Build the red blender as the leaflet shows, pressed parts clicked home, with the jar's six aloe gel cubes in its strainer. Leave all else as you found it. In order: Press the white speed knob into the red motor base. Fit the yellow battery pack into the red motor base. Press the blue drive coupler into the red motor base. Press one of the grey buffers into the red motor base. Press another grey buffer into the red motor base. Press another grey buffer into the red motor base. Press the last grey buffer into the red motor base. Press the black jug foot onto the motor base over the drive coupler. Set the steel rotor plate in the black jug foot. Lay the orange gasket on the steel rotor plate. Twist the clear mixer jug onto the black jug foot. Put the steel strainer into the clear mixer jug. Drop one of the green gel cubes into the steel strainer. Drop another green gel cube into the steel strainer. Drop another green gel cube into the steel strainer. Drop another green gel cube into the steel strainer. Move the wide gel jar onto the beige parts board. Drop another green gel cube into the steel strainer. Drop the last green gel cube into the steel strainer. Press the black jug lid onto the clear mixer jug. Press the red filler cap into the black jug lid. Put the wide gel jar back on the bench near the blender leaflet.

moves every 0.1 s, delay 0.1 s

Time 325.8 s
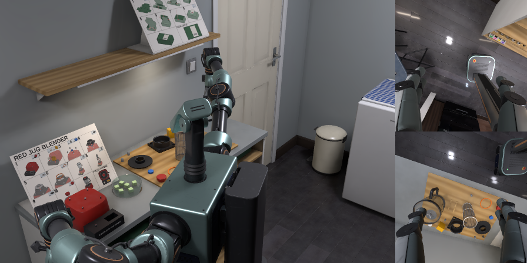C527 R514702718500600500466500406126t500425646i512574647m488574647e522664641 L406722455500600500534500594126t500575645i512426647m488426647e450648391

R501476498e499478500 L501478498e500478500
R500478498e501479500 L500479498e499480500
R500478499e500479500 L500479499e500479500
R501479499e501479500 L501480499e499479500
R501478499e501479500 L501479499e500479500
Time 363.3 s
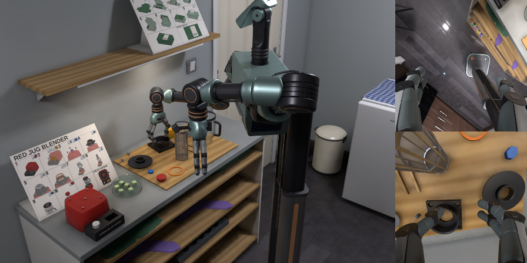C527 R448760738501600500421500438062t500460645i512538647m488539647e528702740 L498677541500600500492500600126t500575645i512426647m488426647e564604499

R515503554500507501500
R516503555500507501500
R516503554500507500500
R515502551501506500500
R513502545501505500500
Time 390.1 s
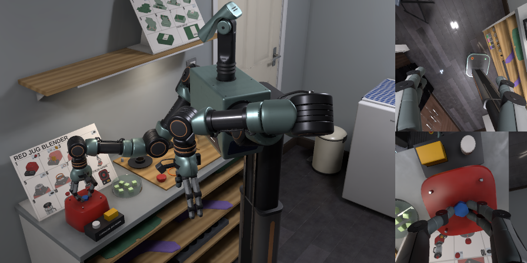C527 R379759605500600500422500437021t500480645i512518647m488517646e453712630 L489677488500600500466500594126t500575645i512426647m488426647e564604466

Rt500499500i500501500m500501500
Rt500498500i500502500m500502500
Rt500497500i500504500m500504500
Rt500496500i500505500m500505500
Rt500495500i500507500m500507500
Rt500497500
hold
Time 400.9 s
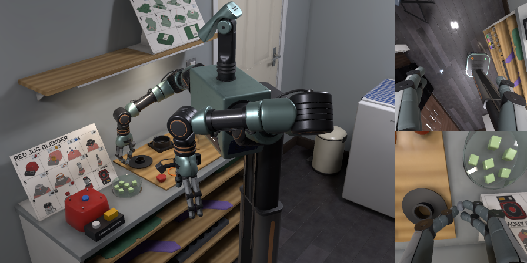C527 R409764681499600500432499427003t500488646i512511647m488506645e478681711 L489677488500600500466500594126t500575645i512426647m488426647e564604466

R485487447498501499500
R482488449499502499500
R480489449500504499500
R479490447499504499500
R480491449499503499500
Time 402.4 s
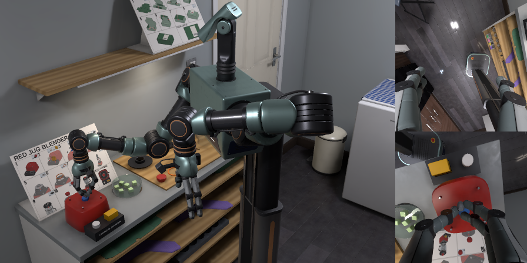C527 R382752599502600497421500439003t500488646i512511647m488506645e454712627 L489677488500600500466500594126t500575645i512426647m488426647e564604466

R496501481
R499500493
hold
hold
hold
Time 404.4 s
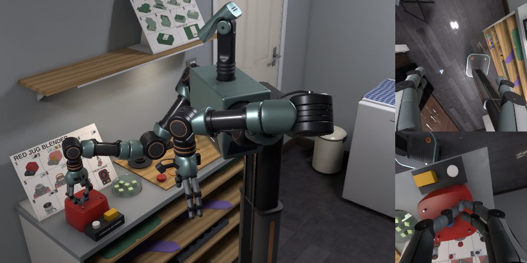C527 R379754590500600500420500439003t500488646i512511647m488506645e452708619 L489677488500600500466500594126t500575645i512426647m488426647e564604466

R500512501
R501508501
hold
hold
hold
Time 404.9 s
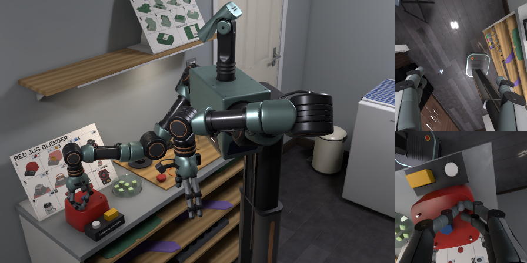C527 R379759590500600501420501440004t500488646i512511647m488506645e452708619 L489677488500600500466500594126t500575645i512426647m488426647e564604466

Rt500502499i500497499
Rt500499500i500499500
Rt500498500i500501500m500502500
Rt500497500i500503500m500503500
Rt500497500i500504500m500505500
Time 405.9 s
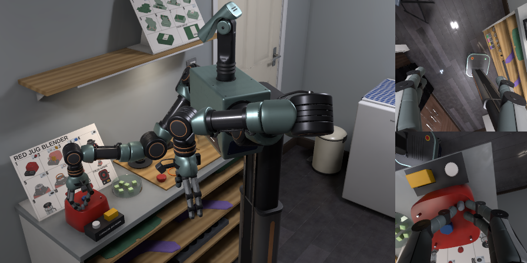C527 R379759590500600501420501439013t500484646i512516647m488512646e452708619 L489677488500600500466500594126t500575645i512426647m488426647e564604466

R498491498506500491500
R496490495507500489500
R494491492506500491500
R493494491
R495499493501500499500
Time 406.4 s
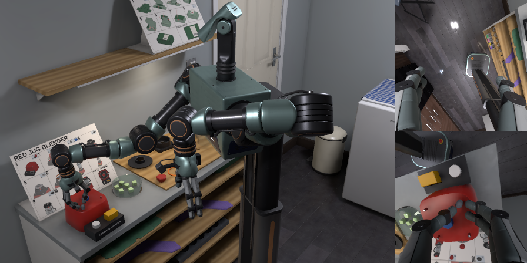C527 R377755588514598511422518440014t500484646i512515647m488514646e442697614 L489677488500600500466500594126t500575645i512426647m488426647e564604466

R499505497
R501508500
R502512501
R502515501t500502500
R501517501
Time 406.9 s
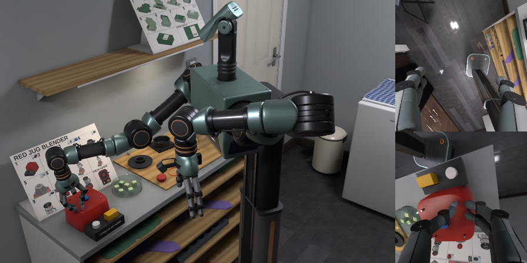C527 R376755586515598512422520441015t500483645i512515647m488514646e438691612 L490677488500600500466500594126t500575645i512426647m488426647e564604466

R502518501
hold
Rt500503501
hold
Rt500504501
hold
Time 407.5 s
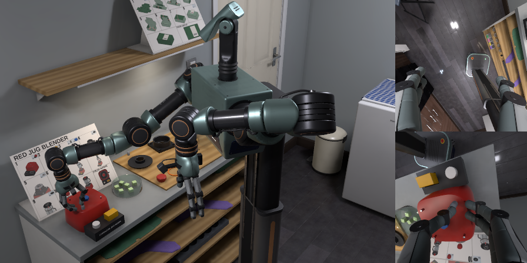C527 R376756586516598513422521441015t500483645i512515647m488514646e437689611 L490677488500600500466500594126t500575645i512426647m488426647e564604466

hold
R502507501t500501501i500503500m500504501
R503497503t500500501
R505492511497502504500m500503500
R509488521496503506500t500498500
R515488527496504507500
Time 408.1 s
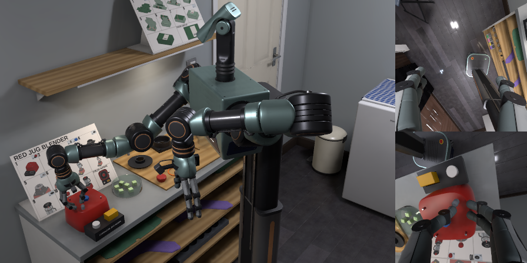C527 R377753590513599510420516442018t500483646i512518647m488518647e443699615 L488678487500600500466500594126t500575645i512426647m488426647e564604466

R518492535496504507500t500498499
R519499542495503508500
R520503548495502508500
R522504552496501508500
R523504552497501506500
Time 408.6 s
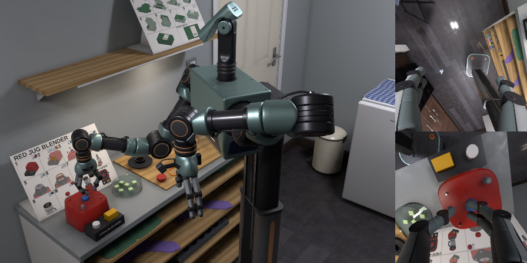C527 R386752609500600502416501445020t500481645i512518647m488518646e456714631 L489677488500600500466500594126t500575645i512426647m488426647e564604466

R524505552498501504500
R525505551499502502500
R526505552500502500500
R525506552501503498500
R523507552502503497500
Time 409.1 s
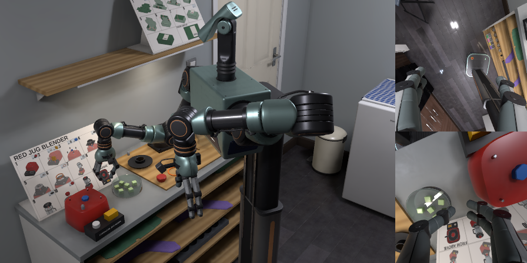C527 R399755639495600500415496448020t500481645i512518647m488518646e472716672 L489677488500600500466500594126t500575645i512426647m488426647e564604466

R521507551502503497500
R521508553502503496500
R519508554502503496500
R515507554502502496500
R512507555502500495500
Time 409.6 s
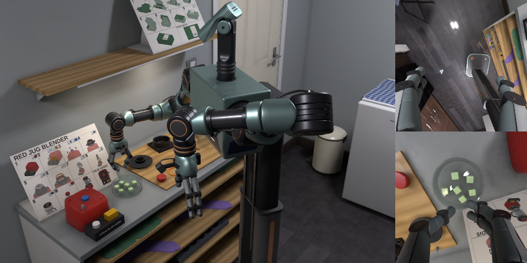C527 R408759664501600504412503452020t500481645i512518647m488518646e477700697 L489677488500600500466500594126t500575645i512426647m488426647e564604466

R509507556502499496500
R505507556501499497500
R501507555501498497500
R498507556500498498500
R496508556499499499500
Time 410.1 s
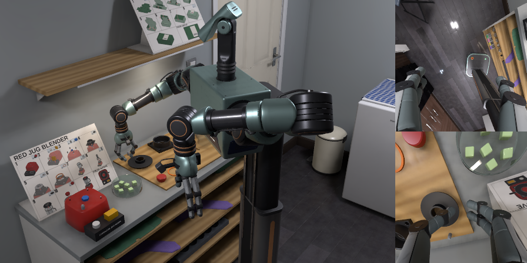C527 R410764694508600506414510450020t500481645i512518647m488518646e476676713 L489677488500600500466500594126t500575645i512426647m488426647e564604466

R494508555499500501500
R492508556498501502500
R491508554498502504500
R492509549498503505500
R494508540499503505500
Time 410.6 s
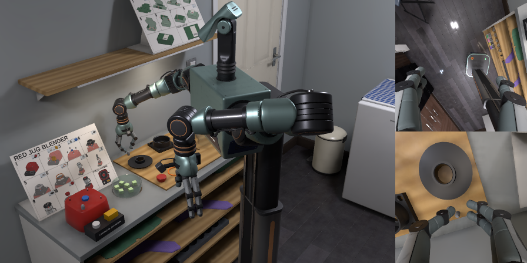C527 R405769726504600502412504452020t500481645i512518647m488518646e474677712 L489677488500600500466500594126t500575645i512426647m488426647e564604466

R496506529499502504500
R498503517500501502500
hold
R501499501
hold
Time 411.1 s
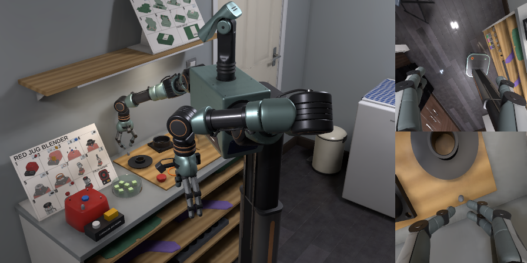C527 R403771734500600500411500454020t500481645i512518647m488518646e471681709 L489677488500600500466500594126t500575645i512426647m488426647e564604466

hold
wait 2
R502499498
hold
hold
R501498500
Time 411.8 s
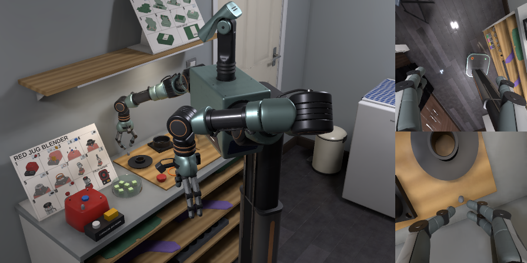C527 R403771734500600501411501454020t500481645i512518647m488518646e472680709 L489677488500600500466500594126t500575645i512426647m488426647e564604466

hold
hold
hold
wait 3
R501506500
R501513500499500501500
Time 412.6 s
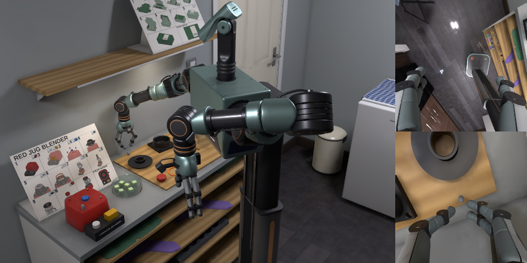C527 R403772734500600501411501454020t500481645i512518647m488518646e471681709 L489677488500600500466500594126t500575645i512426647m488426647e564604466

R501517500
R501517501
R501516500
R501512499
R501506499
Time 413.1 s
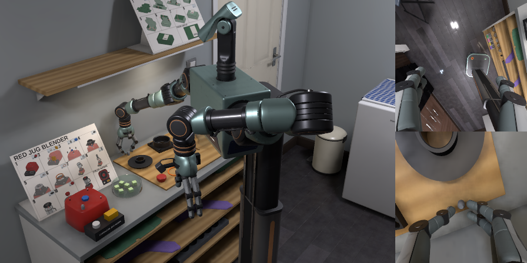C527 R403780734500600499411499454020t500481645i512518647m488518646e469688704 L489677488500600500466500594126t500575645i512426647m488426647e564604466

hold
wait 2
Rt500504500i500495500m500495500
hold
Rt500504500i500495500
Rt500504500i500495500m500495500
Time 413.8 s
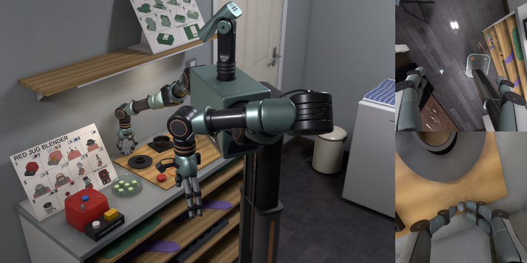C527 R403781734500600500411499454015t500483645i512515647m488515646e468689702 L489677488500600500466500594126t500575645i512426647m488426647e564604466

Rt500504500i500495500m500495500
Rt500504500i500494500m500495500
Rt500499500i500500499m500495500
Ri500500499m500495500
Rt500502499i500496499m500500499
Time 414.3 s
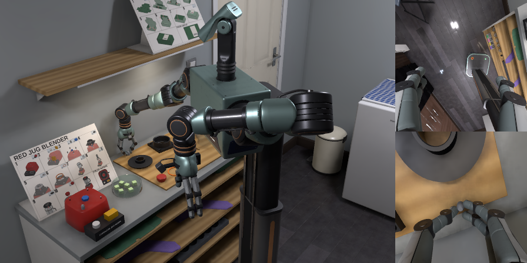C527 R403781734500600500411499454007t500486646i512512648m488508647e468689703 L489677488500600500466500594126t500575645i512426647m488426647e564604466

Rt500506498i500494499m500499499
R501495496500499500500t500507498m500499499
R501487490501497499500
R502481478501494497500t500504499i500494498
R505479463501490496500i500493497
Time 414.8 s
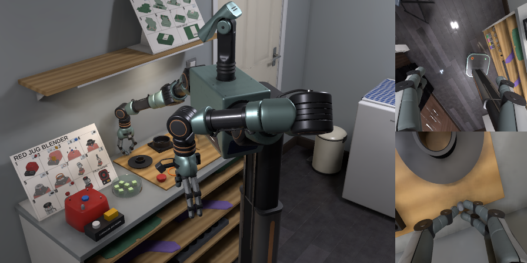C527 R403779732500600500412500452004t500488645i512512648m488506646e470687704 L489677488500600500466500594126t500575645i512426647m488426647e564604466

R509480452501488495500
R512481448501489495500
R512483448500489496500
R512484447499488497500
R508486447499487498500
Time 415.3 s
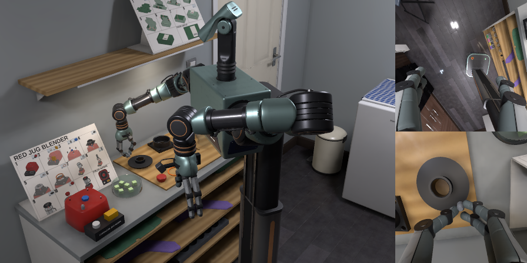C527 R408769706508600504425509434004t500487646i512511647m488506645e476678712 L489677488500600500466500594126t500575645i512426647m488426647e564604466

R503486445499484500500
R495487446499482501500
R488489449500481502500
R481490450500481502500
R476489451500482502500
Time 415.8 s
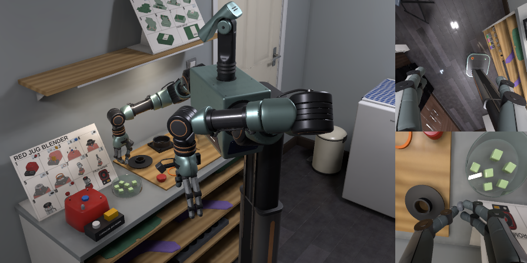C527 R406763677506600506449508414004t500487646i512511647m488505645e475695701 L489677488500600500466500594126t500575645i512426647m488426647e564604466

R472488453500484501500
R471489455501486500500
R470489456501489500500
R469489457500491500500
R469489457500493499500
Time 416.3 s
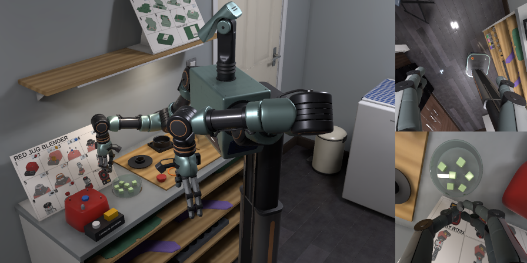C527 R392758655503600507471508405004t500487646i512511647m488505645e465710676 L489677488500600500466500594126t500575645i512426647m488426647e564604466

R470490456500494499500
R471491454499496499500
R471493454498497499500
R473495455498496500500
R473497453497495502500
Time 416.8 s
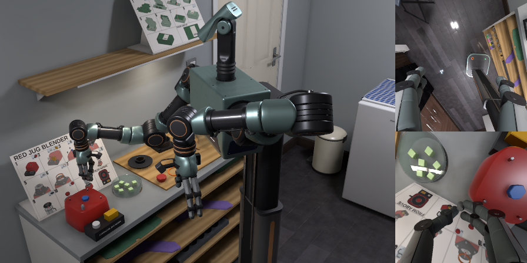C527 R376753631505600506481507402004t500487646i512511647m488505645e449709647 L489677488500600500466500594126t500575645i512426647m488426647e564604466

R476498456497494503500
R477499458496493503500
R481499466497494503500
R486499476498495503500
R492499486498497502500
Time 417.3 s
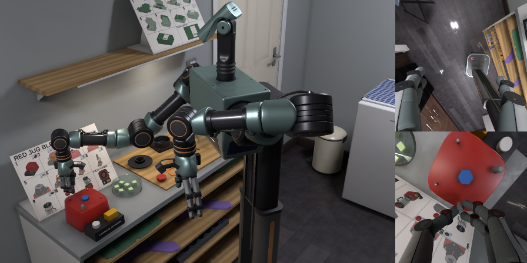C527 R363753607502600501492501400004t500487646i512511647m488505645e439699629 L489677488500600500466500594126t500575645i512426647m488426647e564604466

R497500495
hold
hold
hold
hold
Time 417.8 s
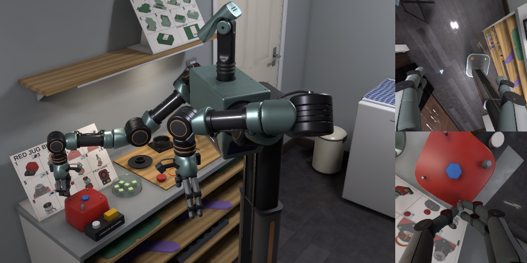C527 R361753603500600500494500400004t500487646i512511647m488505645e437696626 L489677488500600500466500594126t500575645i512426647m488426647e564604466

hold
R501499503
hold
hold
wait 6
R502505500
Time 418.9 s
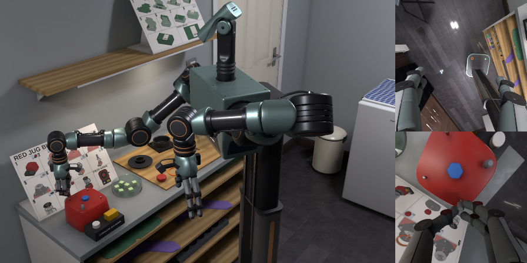C527 R361753604500600500494500400004t500487646i512511647m488505645e437696627 L489677488500600500466500594126t500575645i512426647m488426647e564604466

R502510499
R502513499
R501511500
R501506501
R501502501
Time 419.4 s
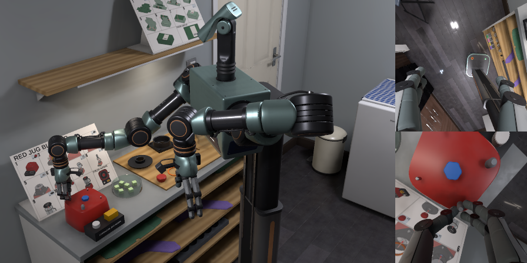C527 R361758603500600500494500400004t500487646i512511647m488505645e437696626 L489677488500600500466500594126t500575645i512426647m488426647e564604466

hold
hold
Rt500502499i500497499
Rt500501500i500499500
Rt500499500i500502500m500502500
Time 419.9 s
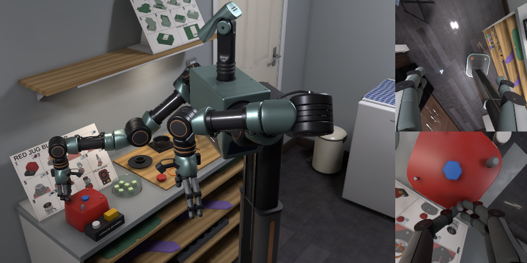C527 R361759603500600500494500400004t500487646i512511647m488505645e437696626 L489677488500600500466500594126t500575645i512426647m488426647e564604466

Rt500497500i500503500m500503500
Rt500496499i500504499m500505500
Rt500497500i500503500
Rt500499500i500502500m500505501
Rt500501500m500505501
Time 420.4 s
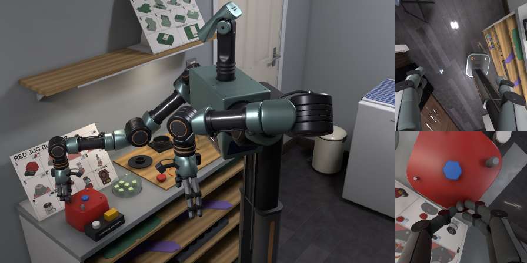C527 R361759603500600500494500400013t500483646i512515647m488510645e437696626 L489677488500600500466500594126t500575645i512426647m488426647e564604466

R501497501503500500500
R501494500507500500500i500500499
R501491497511500500500
R502489493514500500500m500501500
R504491491512500499500
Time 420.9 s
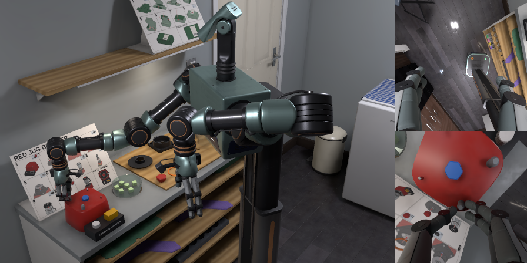C527 R361756602500599511494511401014t500484646i512515646m488514646e436693620 L489677488500600500466500594126t500575645i512426647m488426647e564604466

R505495488
R504500491
R503505497
R502508501
R502511501
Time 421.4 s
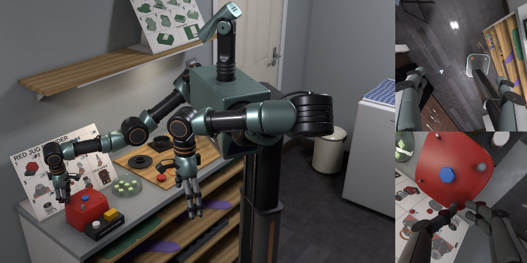C527 R362755598501598520494520402014t500484645i512515646m488515646e435689616 L489677488500600500466500594126t500575645i512426647m488426647e564604466

R502515501
R502517501
R502518501
hold
Rt500502501
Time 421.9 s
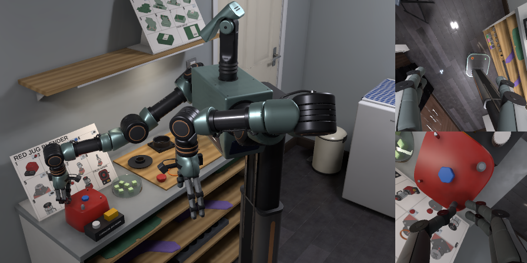C527 R362756598500598521494521402016t500482645i512515646m488515646e434687615 L490677488500600500466500594126t500575645i512426647m488426647e564603466

Rt500503501
Rt500503502
hold
Rt500504502
R502512502t500500501i500503500m500503500
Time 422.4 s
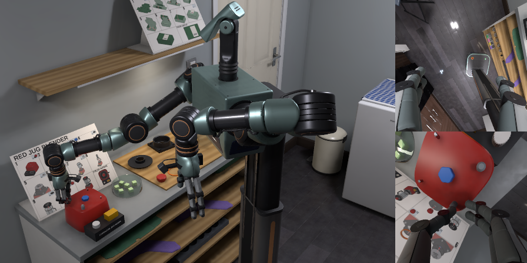C527 R362756598500598521494521402015t500483646i512515646m488515646e434687615 L490677488500600500466500594126t500575645i512426647m488426647e564603466

R502501502
R505493509497498499500t500499500i500502500
R511487521496496499500
R517483531496495500500
R523486541495493500500t500499499
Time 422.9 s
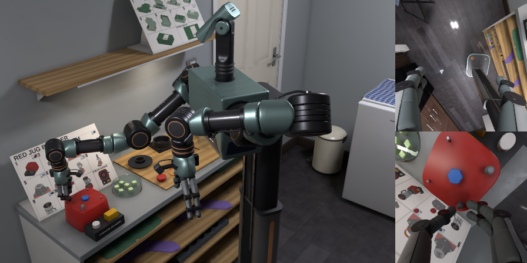C527 R365752605501598517499517402019t500482646i512518646m488518646e441699622 L488677488500600500466500594126t500575645i512426647m488426647e564604466

R526491548495491499500
R526496552495491499500
R525497554494491499500
R524497552494491499500
R526497552495490499500
